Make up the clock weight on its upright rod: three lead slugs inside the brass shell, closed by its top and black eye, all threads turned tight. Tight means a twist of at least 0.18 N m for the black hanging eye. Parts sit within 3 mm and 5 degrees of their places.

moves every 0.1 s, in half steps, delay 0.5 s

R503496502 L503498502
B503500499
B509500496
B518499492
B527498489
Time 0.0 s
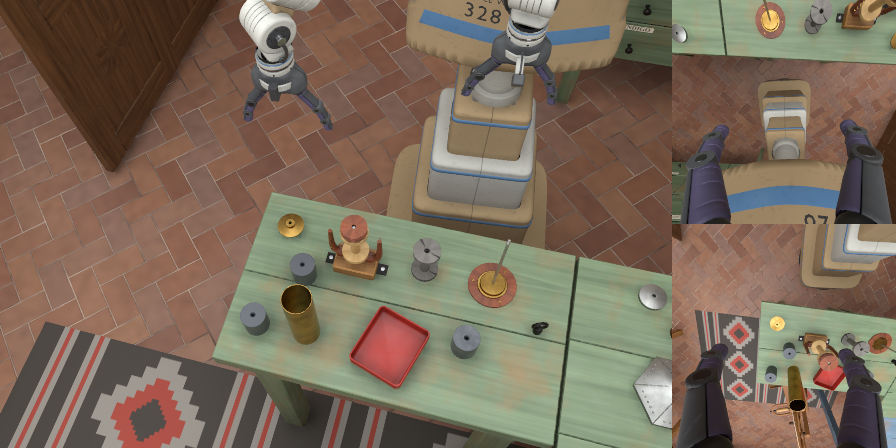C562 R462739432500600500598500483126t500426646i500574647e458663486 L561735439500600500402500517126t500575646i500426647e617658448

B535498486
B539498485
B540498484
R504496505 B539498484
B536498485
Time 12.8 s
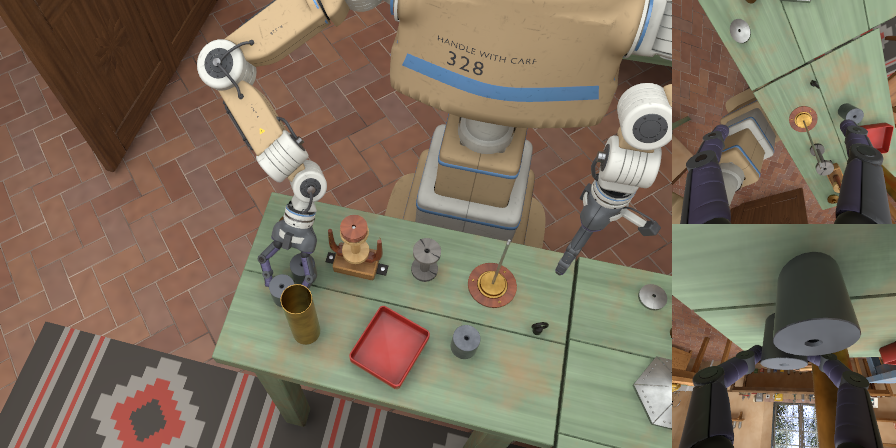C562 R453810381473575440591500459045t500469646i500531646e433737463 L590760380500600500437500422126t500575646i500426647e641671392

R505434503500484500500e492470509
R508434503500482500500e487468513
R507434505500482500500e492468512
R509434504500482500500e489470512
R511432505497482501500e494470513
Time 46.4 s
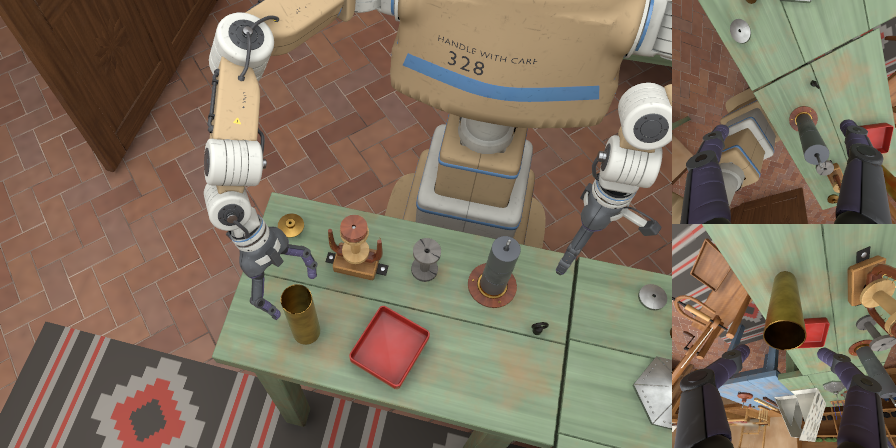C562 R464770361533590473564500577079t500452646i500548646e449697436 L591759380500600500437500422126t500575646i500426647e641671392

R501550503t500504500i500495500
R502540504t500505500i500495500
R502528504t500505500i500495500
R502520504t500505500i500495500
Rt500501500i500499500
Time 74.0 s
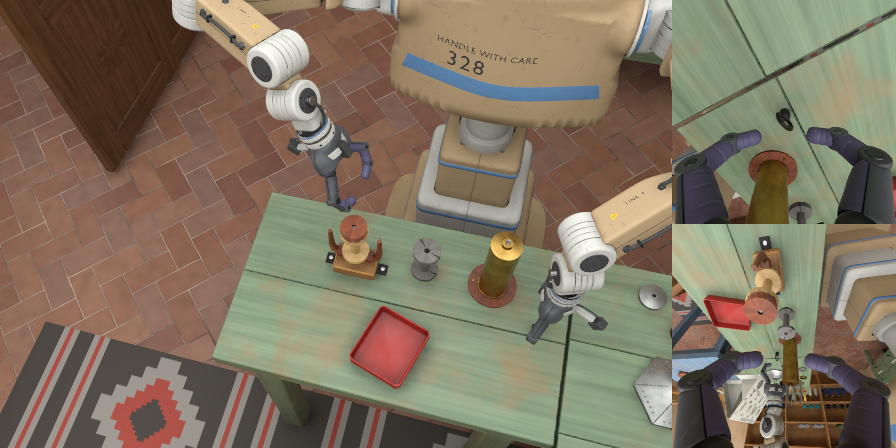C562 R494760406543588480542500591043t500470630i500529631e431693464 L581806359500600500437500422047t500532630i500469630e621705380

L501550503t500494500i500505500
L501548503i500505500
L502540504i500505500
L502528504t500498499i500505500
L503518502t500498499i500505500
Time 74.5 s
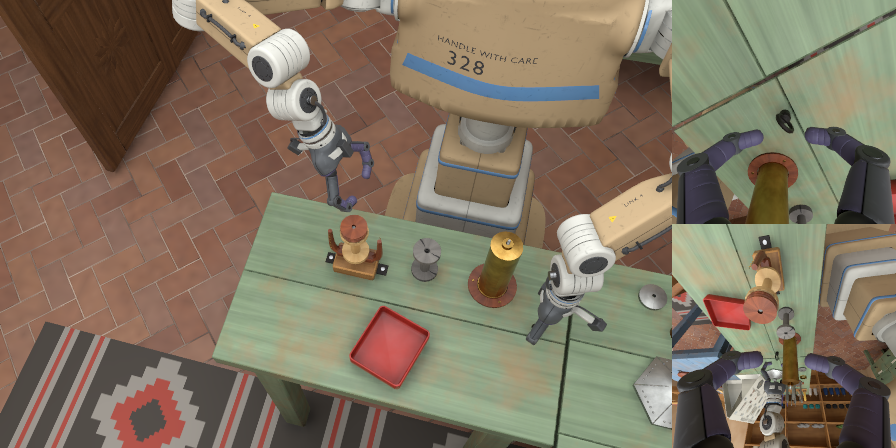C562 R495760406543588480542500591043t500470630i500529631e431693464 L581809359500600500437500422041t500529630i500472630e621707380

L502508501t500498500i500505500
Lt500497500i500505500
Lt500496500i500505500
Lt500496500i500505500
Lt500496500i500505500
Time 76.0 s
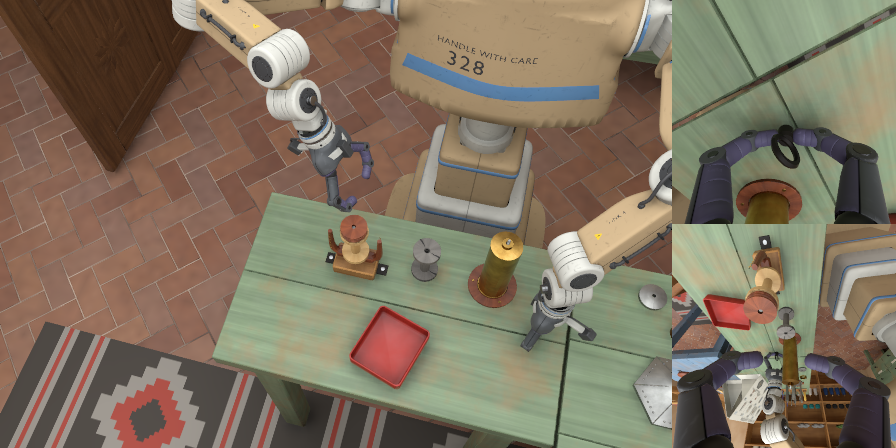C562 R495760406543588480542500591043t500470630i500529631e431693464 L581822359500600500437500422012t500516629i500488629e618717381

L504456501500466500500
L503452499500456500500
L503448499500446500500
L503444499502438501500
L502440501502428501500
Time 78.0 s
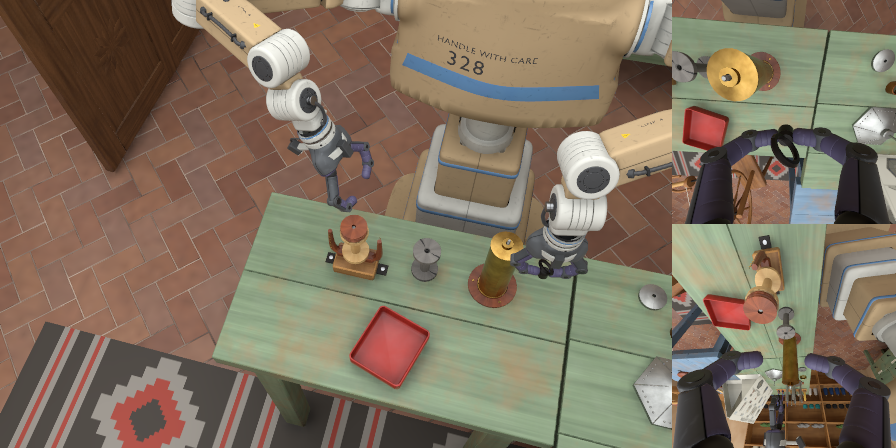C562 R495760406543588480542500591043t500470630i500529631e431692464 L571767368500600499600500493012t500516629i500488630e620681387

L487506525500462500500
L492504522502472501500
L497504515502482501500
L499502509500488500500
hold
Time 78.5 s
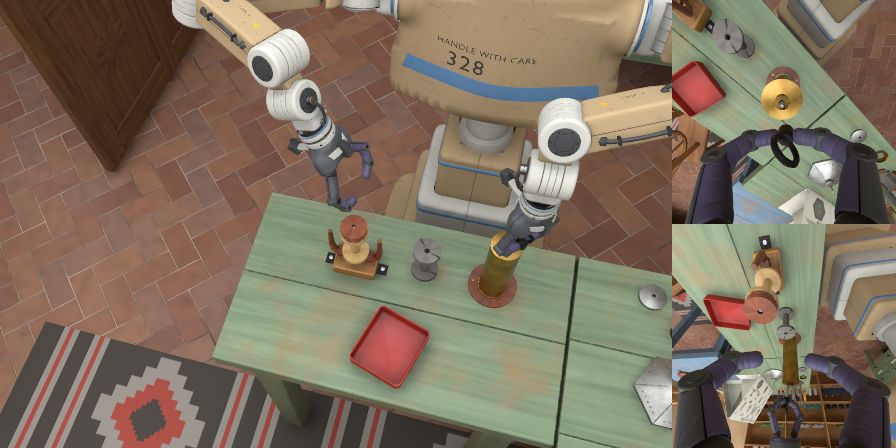C562 R495760406543588480542500591043t500470630i500529631e431692464 L564764379500600500586500550012t500516629i500488630e615678390

L501498503
hold
hold
hold
L503498502499496502500
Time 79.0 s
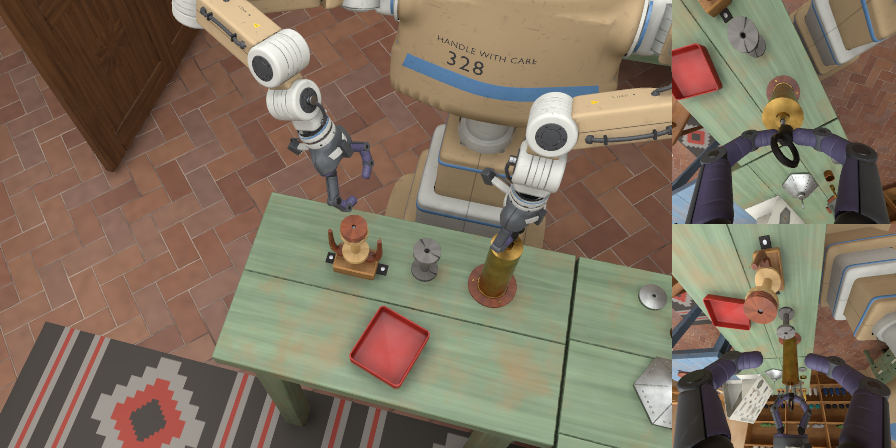C562 R495760406543588480542500591043t500470630i500529631e431692464 L561766384500600500569499572012t500516629i500488630e612680389

L502500501499492502500
L500500500500488500500
L500502500500486500500
L500504500500488500500
L503506499
L504508501
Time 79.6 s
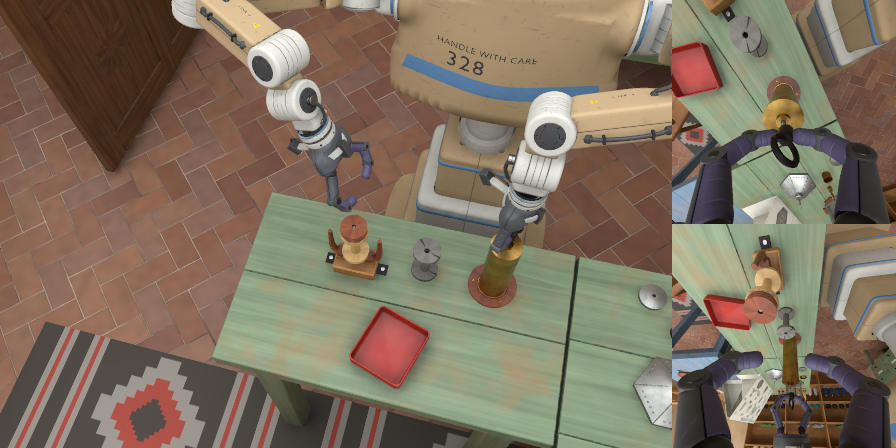C562 R495760406543588480542500591043t500470630i500529631e431692464 L561767384500600500567500575012t500516629i500488630e612681389

L503508502
L503508502
L503508502
L503508502
L503506502
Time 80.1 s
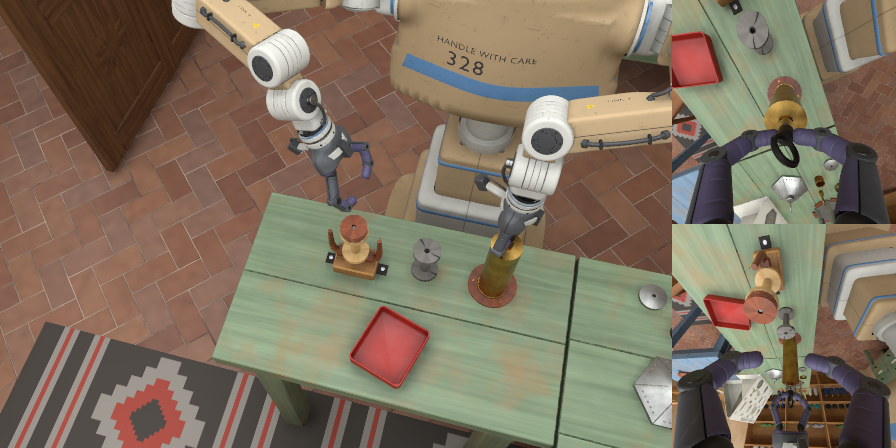C562 R495760406543588480542500591043t500470630i500529631e431692464 L560768383500600500560500580012t500516629i500488630e612682389

hold
hold
L501502503500510500500
L502500504500526500500
L502500504500556500500e493488507
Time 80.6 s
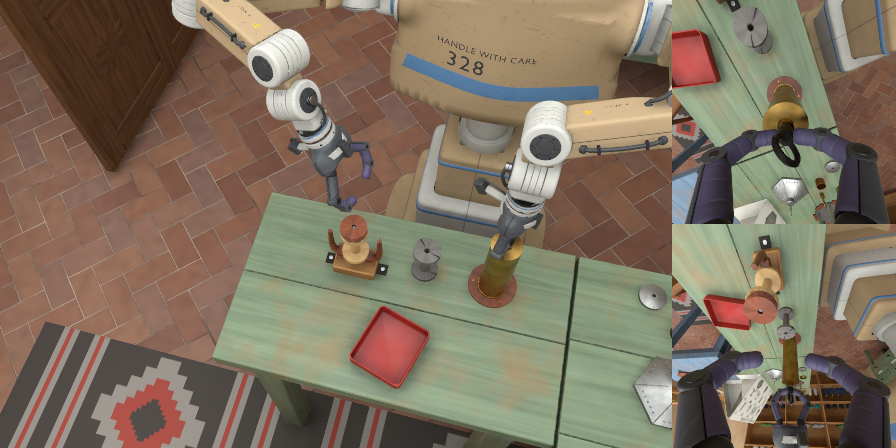C562 R495760406543588480542500591043t500470630i500529631e431692464 L560771383500600500560500580012t500516629i500488630e611684388

L502500504500584500500
L502500504500602500500
L502500504501610498500
L502500504501616498500e490480515
L502500504500616500500
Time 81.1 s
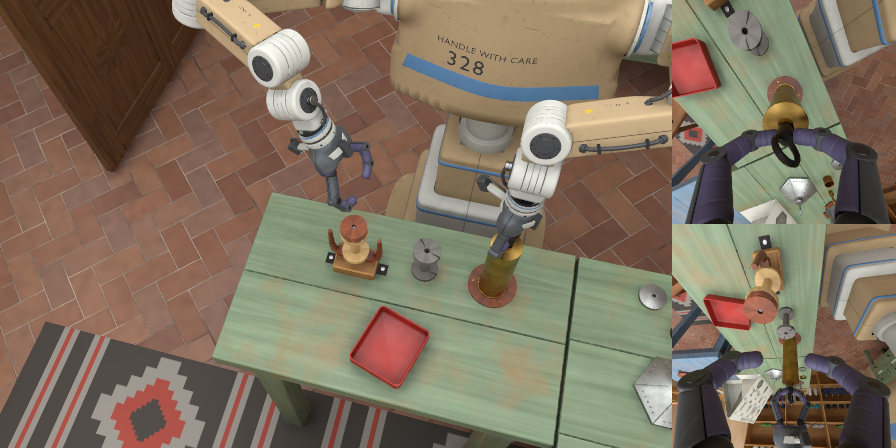C562 R495760406543588480542500591043t500470630i500529631e431692464 L560771383500600500570500572012t500516629i500488630e611684388

L503500502500614500500
L503500502500614500500e491482513
L503500502500614500500
L503500502500614500500
L503500502500616500500e489482516
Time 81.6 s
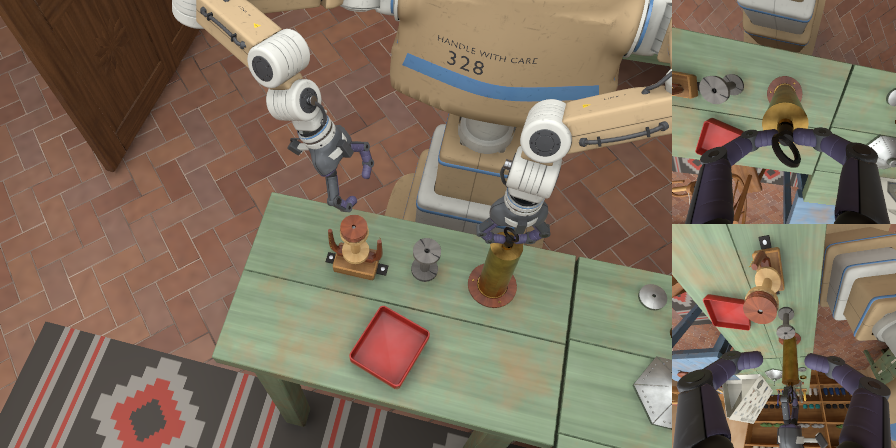C562 R495760406543588480542500591043t500470630i500529631e431692464 L560771384500600500599500485012t500516629i500488630e610679391

L503500502500616500500
L504500501500614500500
L504500501499614502500
L503500499499616502500
L503500499497614501500e491498506
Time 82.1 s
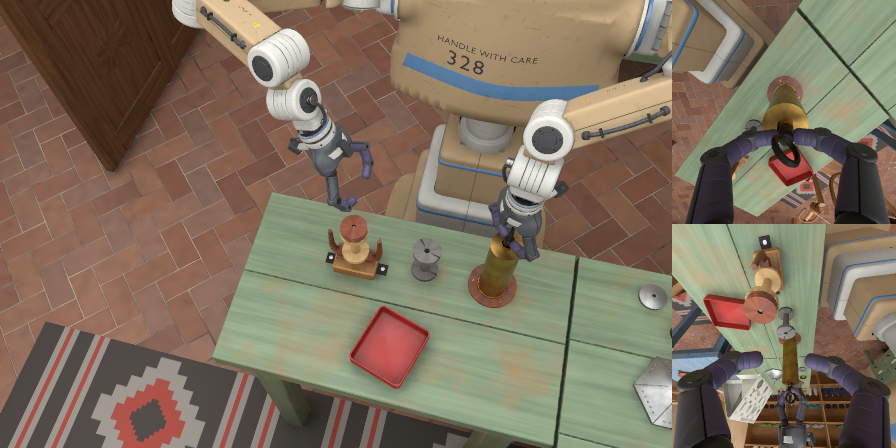C562 R495760406543588480542500591043t500470630i500529631e431692464 L560771384500600500538500408012t500516629i500488630e609674394

L502500501497614501500e496504499
L502500501500616500500e498506496
L502500501500616500500
L500500500499616502500e498506496
L502500501499614502500
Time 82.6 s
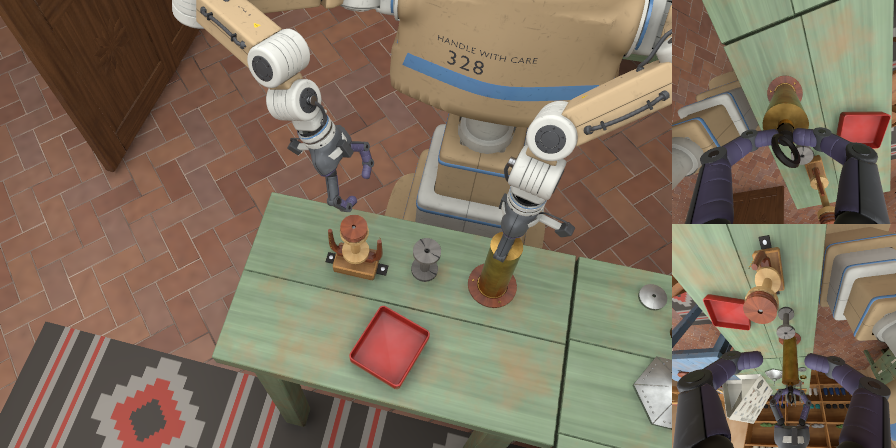C562 R495760406543588480542500591043t500470630i500529631e431692464 L561771384500600501441500420012t500516629i500488630e608669398

L500500500500614500500e499506494
L500500500500614500500e499508494
L500500500502616501500t500484491i500526481
L501500503501616503500e499506497
L501500503499616502500
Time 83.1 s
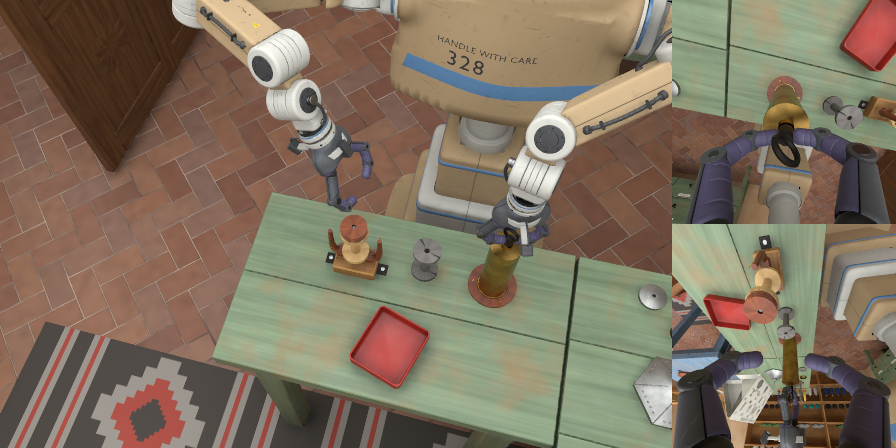C562 R495760406543588480542500591043t500470630i500529631e431692464 L561771384500600500401500511012t500516629i500488630e607669398

L501500503500616500500
L501500503500610500500
L501500503502568501500
hold
L503500502500506500500
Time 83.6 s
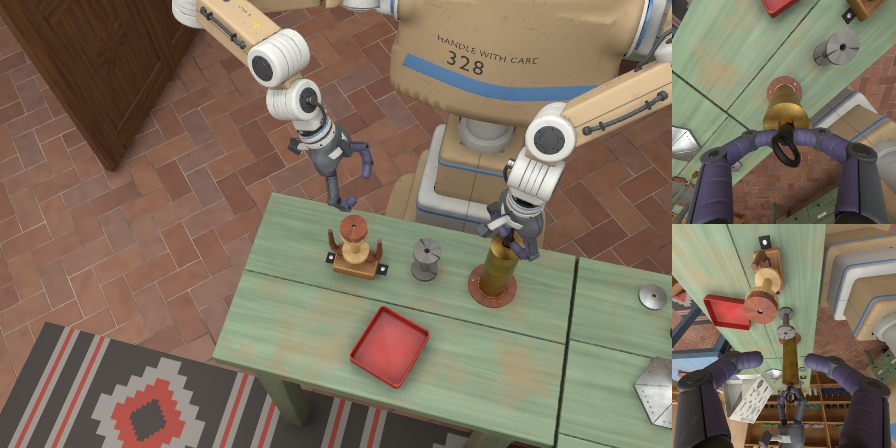C562 R495760406543588480542500591043t500470630i500529631e431692464 L561771383500600500457500590012t500516629i500488630e607669398

hold
L503498502500500500500
hold
hold
hold
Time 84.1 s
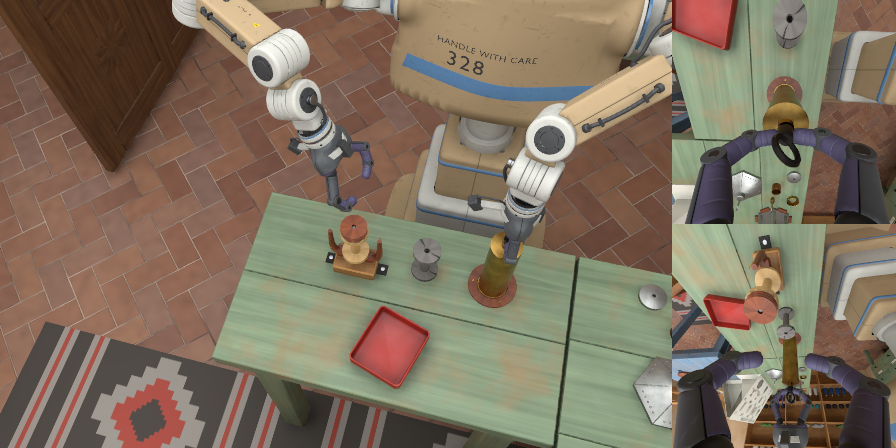C562 R495760406543588480542500591043t500470630i500529631e431692464 L560771383500600500518500598012t500516629i500488630e605667401

L502500501500494500500t500486492i500523484
L501500503500484500500t500494497i500511494
L502500504500458500500t500501500i500500501
L502500504500432500500t500503500i500497500
L502500504500406500500t500504500i500497500
L503500502500388500500
L503498502500382500500t500499500i500499500
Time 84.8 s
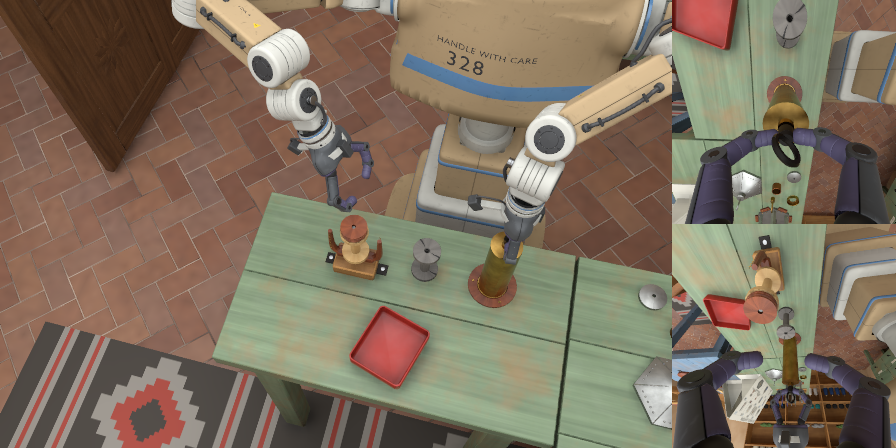C562 R495760406543588480542500591043t500470630i500529631e431692464 L560771383500600500517500599012t500516629i500488630e605667401

L503498502499382502500t500499500
L503498502500378500500
L502498501500378500500
L502498501500378500500e501518488
L502498504500380500500i500501499
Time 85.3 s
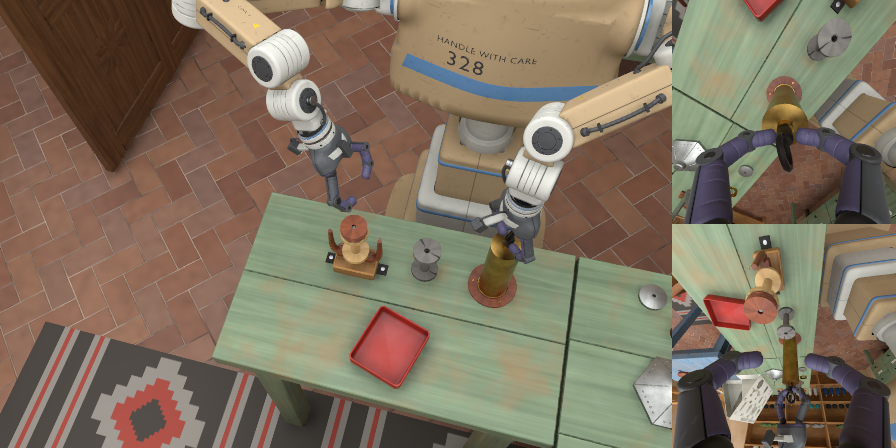C562 R495760406543588480542500591043t500470630i500529631e431692464 L560771383500600500452500588019t500520630i500485631e607671397

L502496504500382500500
L502498504500380500500
L502498501498380499500
L502498501500382500500
L502498501500380500500
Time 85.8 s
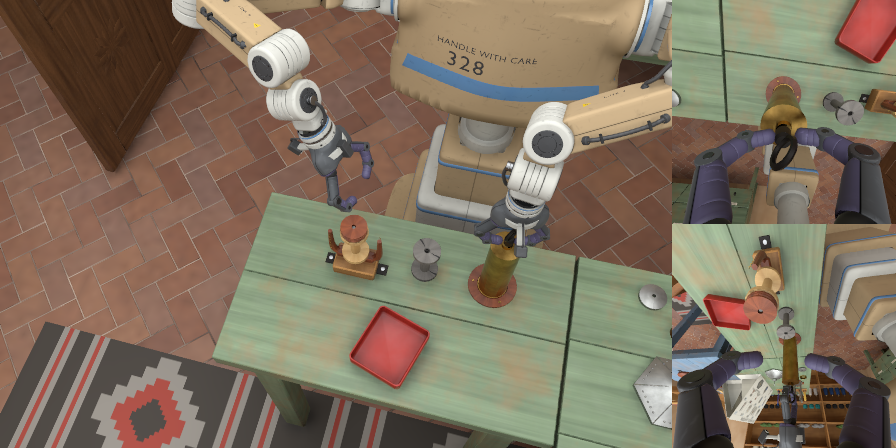C562 R495760406543588480542500591043t500470630i500529631e431692464 L560771383500600500400500498019t500519630i500483631e610676393

L503498502500380500500i500502499e497508498
L503496502500378500500e494500501
L503496502500380500500e496498502
L502498501500380500500e494502501
L503498502500378500500e497502501
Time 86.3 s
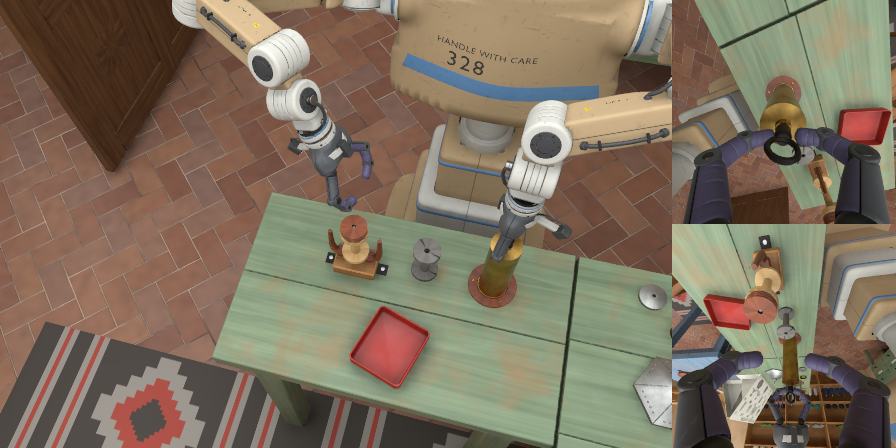C562 R495760406543588480542500591043t500470630i500529631e431692464 L560771384500600500454500411019t500519630i500483630e611682389

L503498502500380500500i500501500e498502499
L503498502502380501500e497500501
L503498502500382500500i500500501e497502501
L503496502500380500500e497502501
L503498502500378500500e498502499
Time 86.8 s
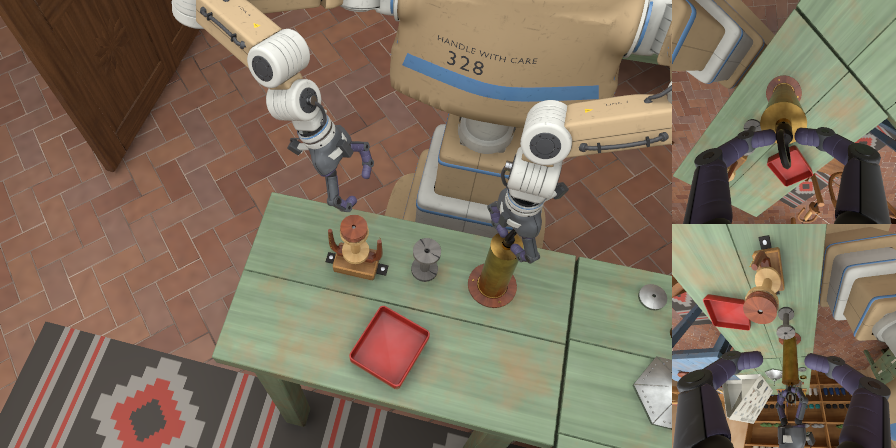C562 R495760406543588480542500591043t500470630i500529631e431692464 L560771384500600500558500418019t500519630i500484630e611683389

L502498501500380500500
L503498502500380500500e501510496
L503498502500390500500i500498500e500502500
L503496502499426502500t500499500
hold
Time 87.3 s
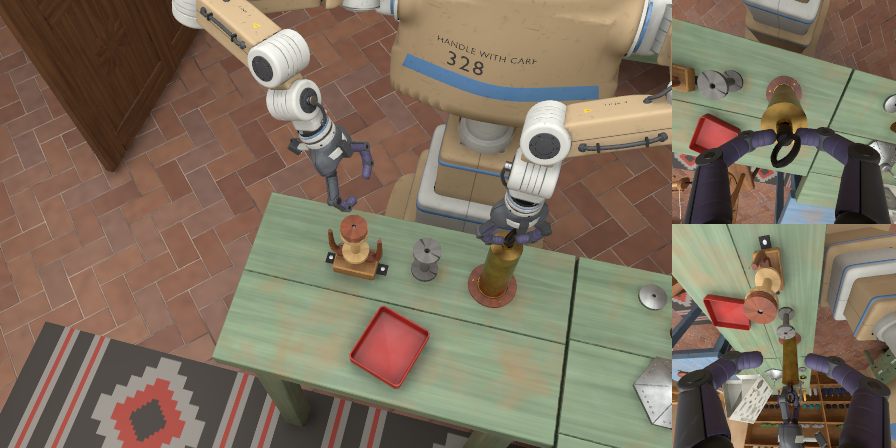C562 R495760406543588480542500591043t500470630i500529631e431692464 L560771384501600500599499513018t500519630i500485630e611683389

L503498502500496500500
hold
hold
L503498502500504500500t500495501i500505500
L503498502500508500500
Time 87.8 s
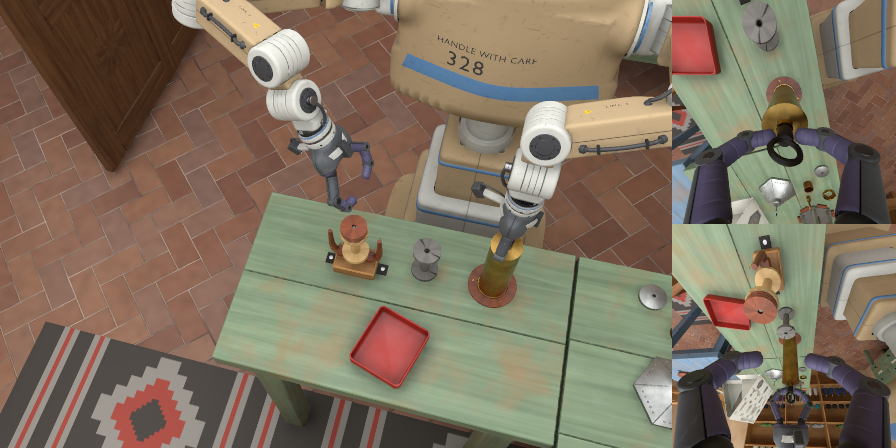C562 R495760406543588480542500591043t500470630i500529631e431692464 L560771384500600500547500588019t500519630i500483631e612683388

L503498502500514500500t500498500i500505500
L502498501500526500500t500498498i500505497
L502498501500556500500t500491494i500515491
L503498502499586502500t500485490i500523484
L502498504499606502500t500483489i500524483e495480511
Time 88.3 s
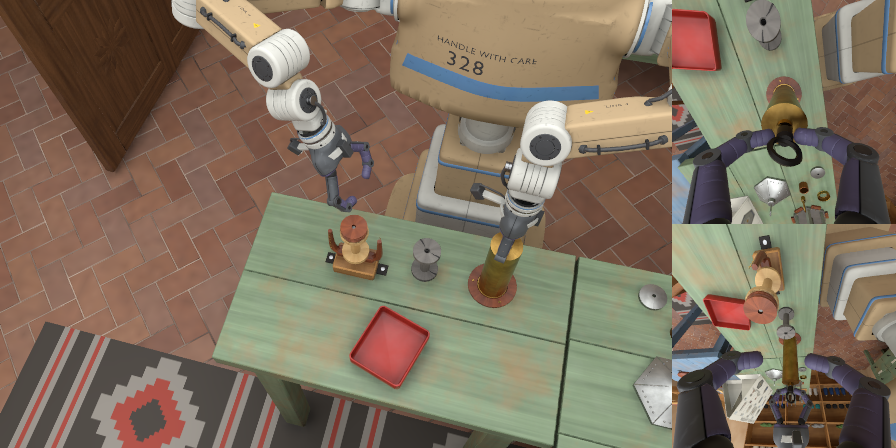C562 R495760406543588480542500591043t500470630i500529631e431692464 L560771384500600500546500589018t500517630i500483631e611684388

L502498504500616500500t500483489i500525483
L502496504500622500500
L503496502500622500500t500483489e493480514
L503498502500624500500i500525482
L503498502500622500500
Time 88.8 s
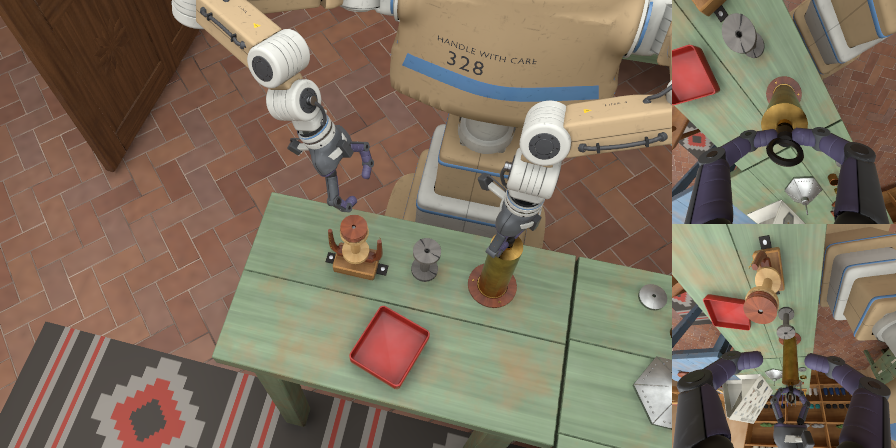C562 R495760406543588480542500591043t500470630i500529631e431692464 L560771384500600500577500564012t500515630i500487630e611682389

L502498501500622500500e489480516
L502498501500624500500
L501498503500624500500
L502498501500622500500e486482520
L502498501499624502500
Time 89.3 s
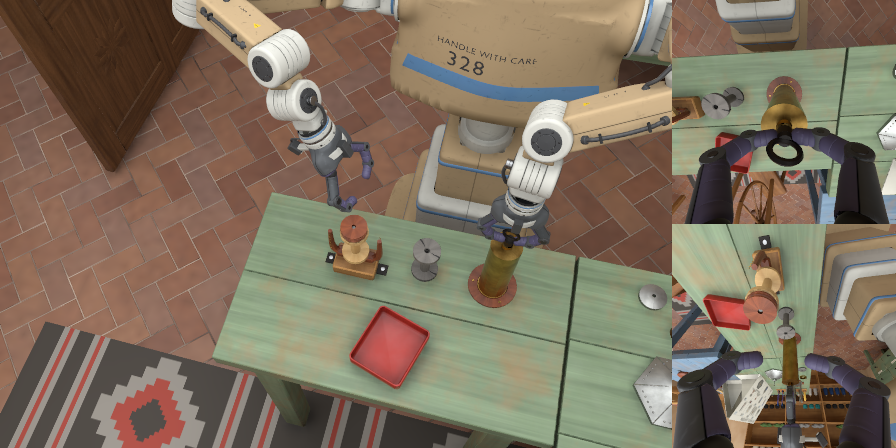C562 R495760406543588480542500591043t500470630i500529631e431692464 L560771384500600500593500462012t500515630i500487630e610676392

L501498503499624502500e492492509
L501498503500624500500e494500501
L501498503500624500500e496502499
L501498503499620502500e498504499
L501498503499620502500
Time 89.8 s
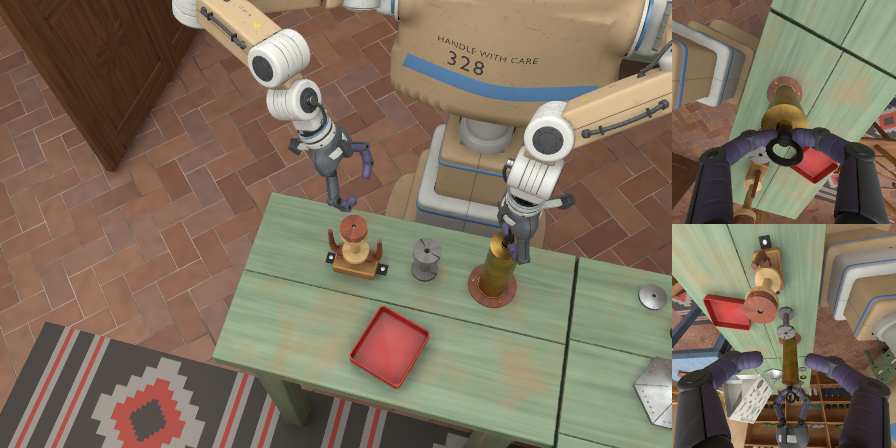C562 R495760406543588480542500591043t500470630i500529631e431692464 L561771384500600500508500400012t500515630i500487630e608671397

L502498504500620500500e498502499
L502498504500624500500e499506494
L501498503500622500500e499504497
L502498504499624502500e499504497
L502498504499624502500
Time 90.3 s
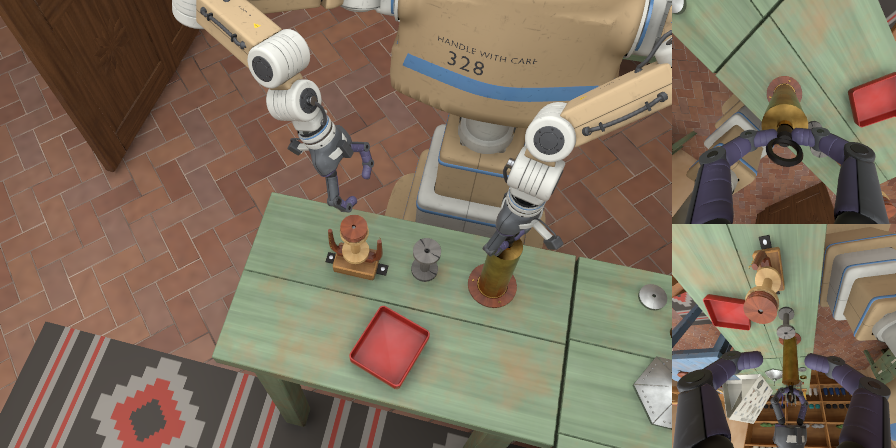C562 R495760406543588480542500591043t500470630i500529631e431692464 L561771384500600500414500449012t500515630i500487630e607669398

L502498504500620500500e497504498
L502498504500620500500
L502498504502622501500
L502498504500622500500
L502498504500616500500
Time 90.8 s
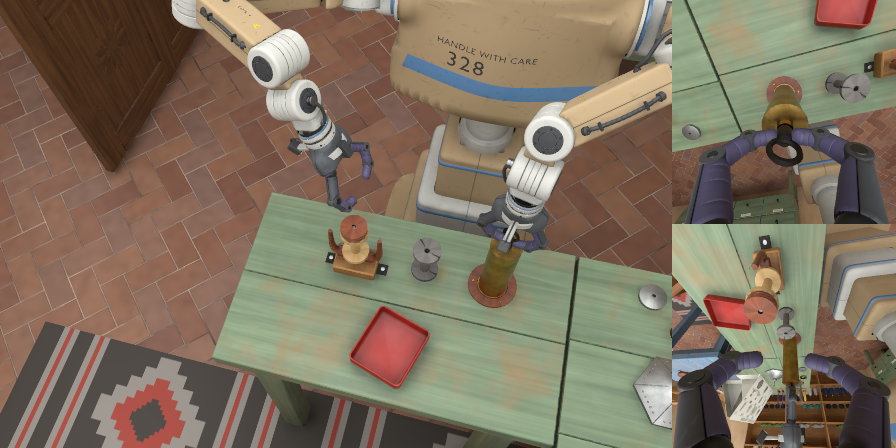C562 R495760406543588480542500591043t500470630i500529631e431692464 L561771383500600500416500554012t500515630i500487630e607669398

L503498502500574500500
hold
L503498502500504500500
hold
Lt500487492i500520487
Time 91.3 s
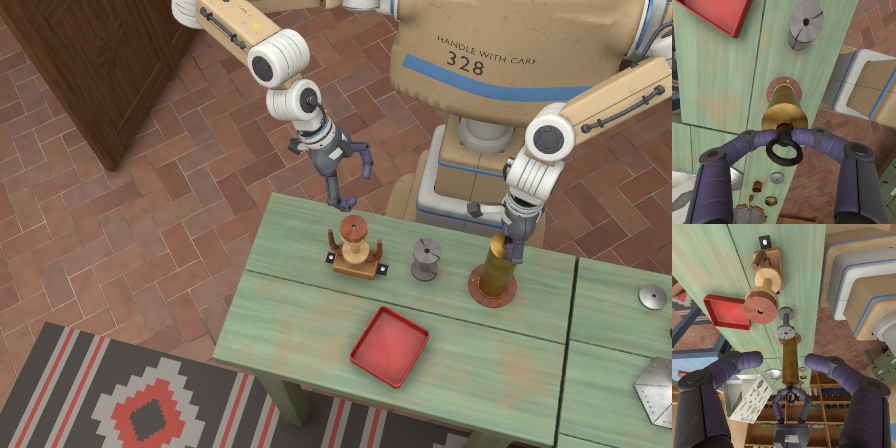C562 R495760406543588480542500591043t500470630i500529631e431692464 L560771384500600500509500600012t500515630i500486630e605667401

L503498502500494500500t500495498i500508497
L503498502502484501500t500501500i500499500
L503498502502458501500t500503500i500497500
L502498501500432500500t500504500i500497500
L502498501500408500500
L503498502500394500500t500501500
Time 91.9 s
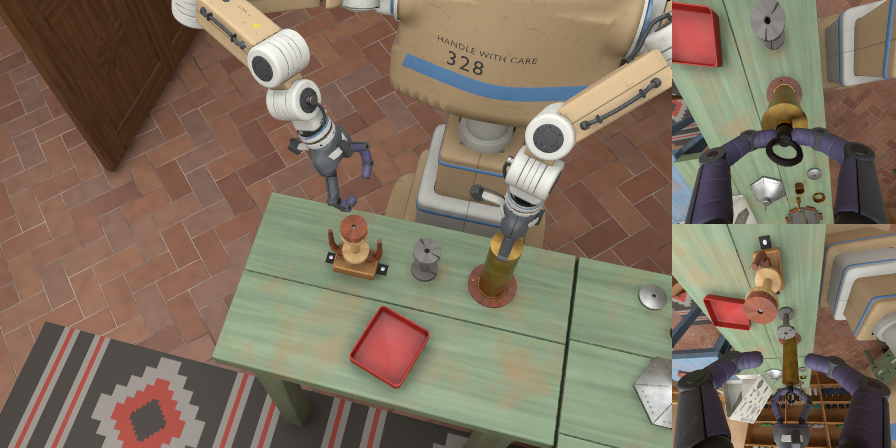C562 R495760406543588480542500591043t500470630i500529631e431692464 L560771384500600500541500591012t500515630i500487630e604666402

L503498502500388500500i500499500
L502496501500384500500
L503496502500382500500e505516486
L503498502500384500500
L502498501500386500500
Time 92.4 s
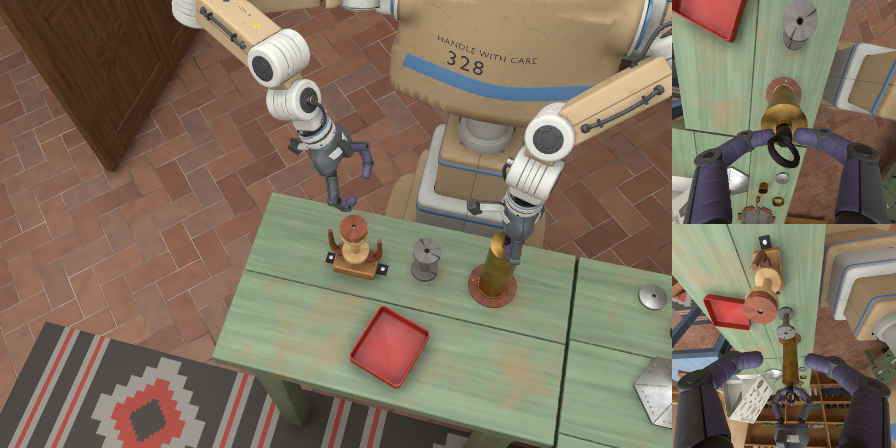C562 R495760406543588480542500591043t500470630i500529631e431692464 L560771384500600500495500600019t500519630i500483631e606668400

L502498501500384500500
L503498502500384500500
L503498502500382500500
L503498502501384498500
L503498502501386498500e496518492
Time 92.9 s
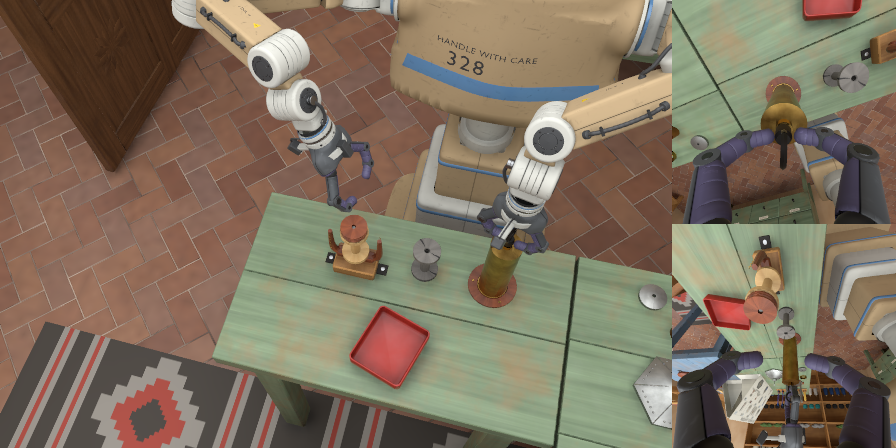C562 R495760406543588480542500591043t500470630i500529631e431692464 L560771384500600500417500556020t500519630i500482631e609673395

L503498502498384499500
L502496501498386499500
L503498502500386500500
L503498502500386500500e500516493
L503498502500386500500e498504499
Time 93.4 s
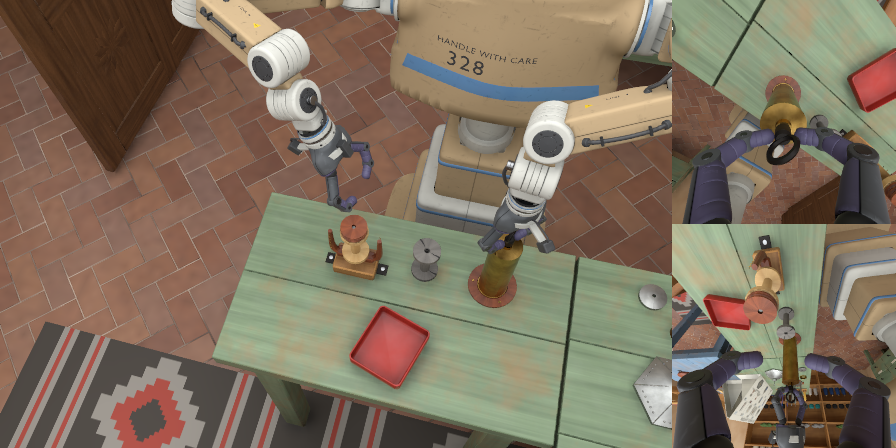C562 R495760406543588480542500591043t500470630i500529631e431692464 L560771384499600500410499455020t500519630i500482631e611678391

L502496501500384500500e497500501
L502498501500386500500e496498502
L503498502500386500500e497502501
L503498502500384500500e497500501
L503498502500386500500e498502499
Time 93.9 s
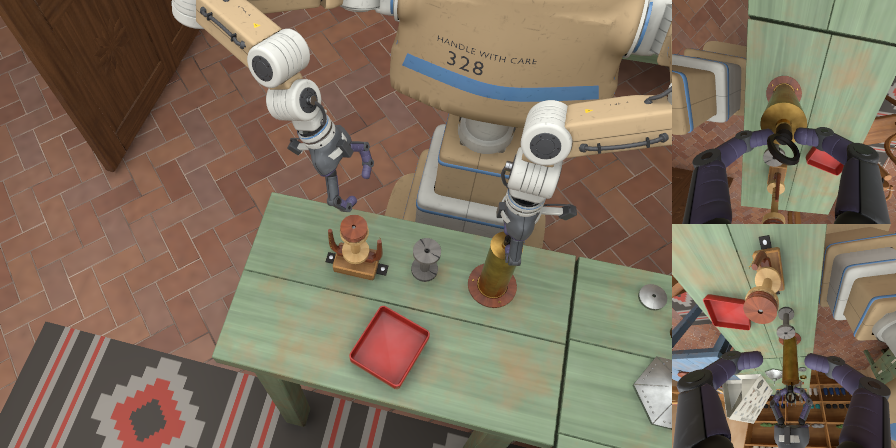C562 R495760406543588480542500591043t500470630i500529631e431692464 L560771384500600500494500400020t500519630i500482631e612683388

L503496502500384500500e497500501
L503496502500386500500
L502498501499384502500e500500500
L503498502500386500500
L503498502500386500500e501510496
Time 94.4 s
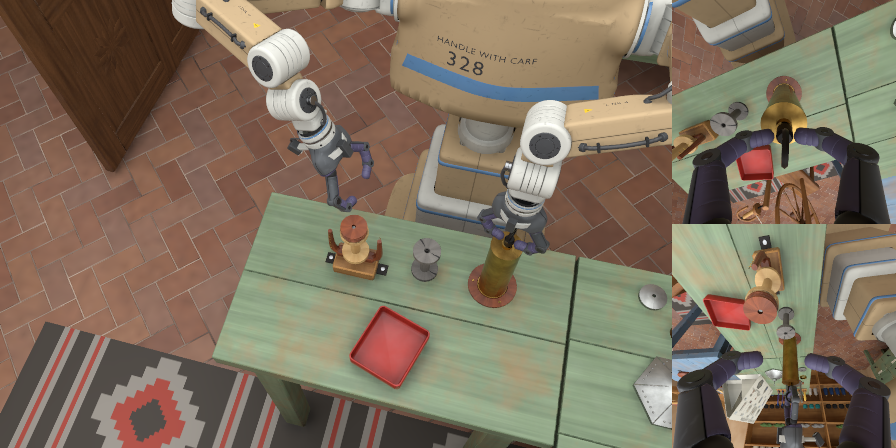C562 R495760406543588480542500591043t500470630i500529631e431692464 L560771384500600500583500445020t500519630i500482631e611683389

L503498502500390500500
L503498502500430500500
hold
hold
hold
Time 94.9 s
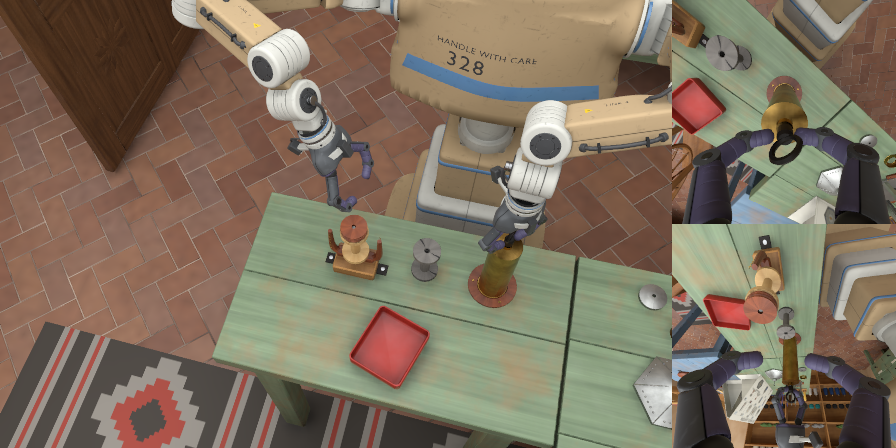C562 R495760406543588480542500591043t500470630i500529631e431692464 L560771384500600500590500544020t500519630i500482631e611683388

L502498501499502502500t500495500i500506499
L502498501499506502500
L503498502500516500500t500495500
L503498502500528500500t500498498i500504498
L502498501500556500500t500492494i500514491
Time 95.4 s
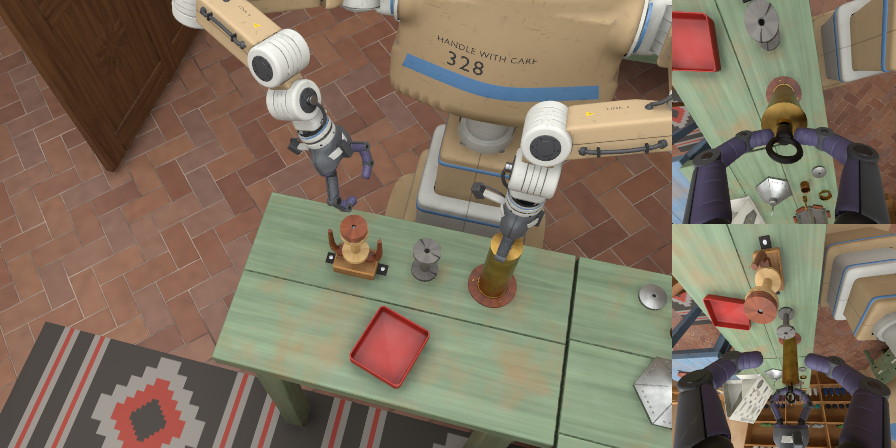C562 R495760406543588480542500591043t500470630i500529631e431692464 L560771384500600500547499588020t500519630i500482631e612685387

L502498501500586500500t500486490i500523484e494484508
L503496502500606500500t500488492i500520487
L503496502500616500500t500491495i500515492
L502496501500620500500t500489493i500517489e493478514
L502496501500622500500t500487492i500520487
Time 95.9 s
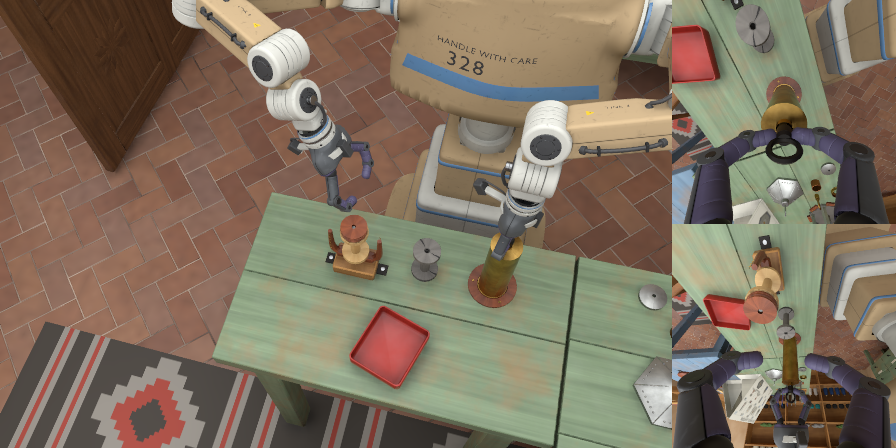C562 R495760406543588480542500591043t500470630i500529631e431692464 L560771384500600500560500580014t500516630i500485631e612685387

L502496501499624502500t500486490i500522485
L502496501499622502500t500484489i500524483e493478514
L502496501500622500500
L502496501500622500500
L501496503500620500500e489480516
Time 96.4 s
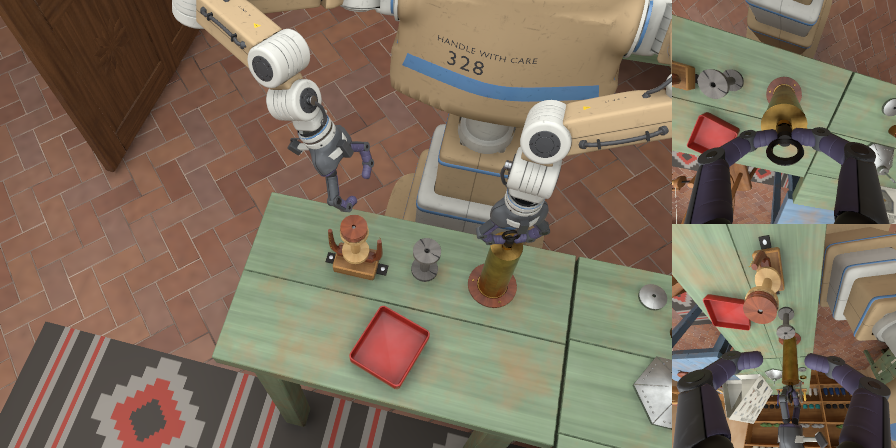C562 R495760406543588480542500591043t500470630i500529631e431692464 L560771384500600500600500494012t500515630i500486630e611680390

L501496503500620500500
L501496503500618500500
L501496503500622500500e488482521
L499496504499622502500
L499496504500622500500e494492508
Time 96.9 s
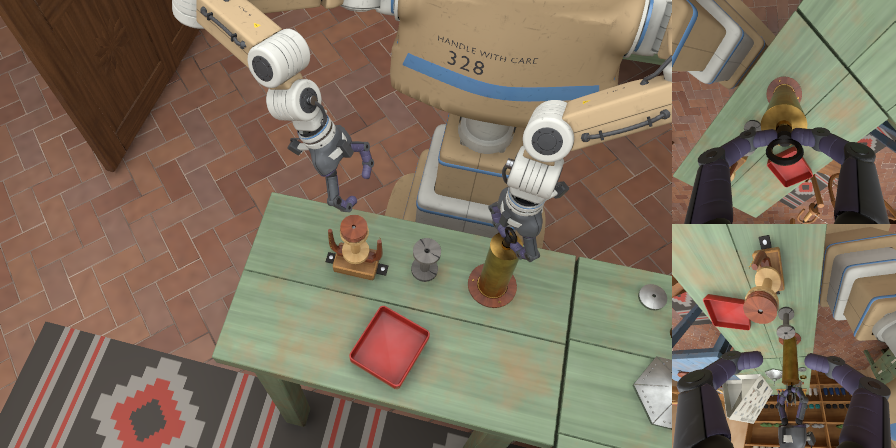C562 R495760406543588480542500591043t500470630i500529631e431692464 L561771384500600500549500413012t500515630i500486630e609675393

L499496504502624501500e497502498
L501496503502620501500e499504497
L502496504499620502500e498504499
L501496506499622502500e498504499
L501496506500624500500
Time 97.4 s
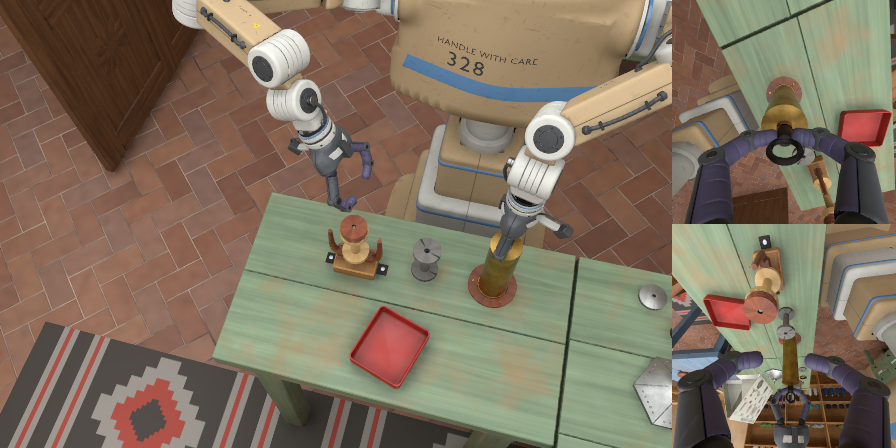C562 R495760406543588480542500591043t500470630i500529631e431692464 L561771384500600500436500423012t500515630i500486630e607669398

L502496504500624500500e497504498
L502496504500622500500e500506493
R503498502 L502496504502622501500
L502496504502620501500e493496507
L502496504499620502500
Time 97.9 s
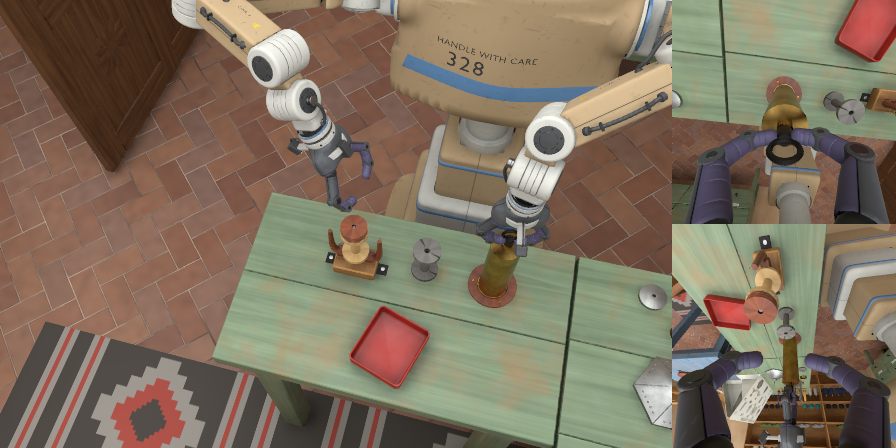C562 R495760406543588480542500591043t500470630i500529631e431692464 L561771384500600500402500522012t500515630i500486630e607669398

L503496502499620502500
L503496502500612500500
L503496502500574500500
L503496502500528500500
Lt500486491i500523485
